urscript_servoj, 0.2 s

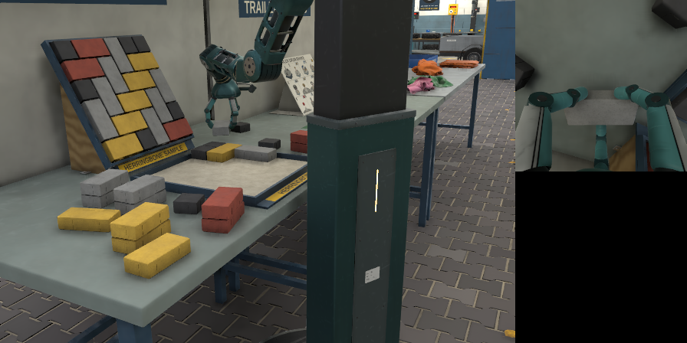R joints -5 27 73 -36 -84 -114, 563 -25 64, 0 0 -100, -47 88 0, 61, tips 0 -32 150, 27 16 150, -46 27 153. Torso joints 787. Base. Camera -945 792 414, 81 -50 -29, -53 -85 -2
servoj([-0.0841, 0.4777, 1.2676, -0.6366, -1.4586, -1.9929])
rq_move(150)
set_thumb([0.000, -0.032, 0.150])
set_index([0.027, 0.016, 0.150])
set_middle([-0.046, 0.027, 0.153])
set_torso([0.787])
set_base([0.000, 0.000, 0.0000])

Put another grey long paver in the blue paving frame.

servoj([-0.1637, 0.3514, 1.5435, -0.6066, -1.5362, -2.1428])
rq_move(175)
set_thumb([0.000, -0.015, 0.143])
set_index([0.002, 0.002, 0.137])
set_middle([-0.003, 0.001, 0.136])
set_base([0.000, 0.000, 0.0001])
